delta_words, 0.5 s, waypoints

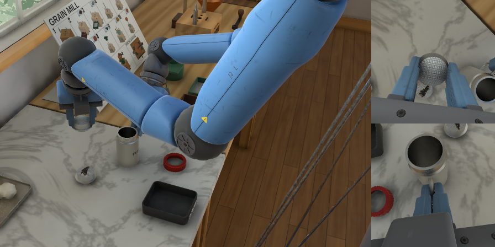R -82 721 950, -24 70 -67, -94 0 34, 6. L -208 652 897, -9 94 33, 97 0 25, 39. Base. Camera 783, 4 59 81, 100 -7 0

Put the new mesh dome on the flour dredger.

R right 0 close 6 L right 103 up 15 away 3 cw 9 close 6 B500500500
